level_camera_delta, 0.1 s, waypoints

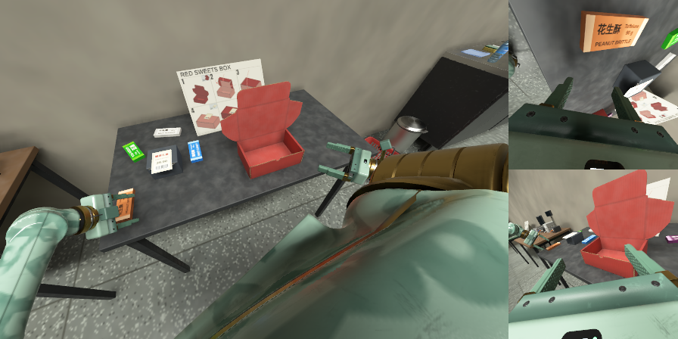R 238 410 385, -88 7 46, 46 2 89, 110. L -405 517 251, 21 78 59, -23 -55 80, 72. Base. Head -40 51. Camera 1391, 0 78 63, 100 0 0

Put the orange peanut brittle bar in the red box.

R500499500 L489499505501517520500
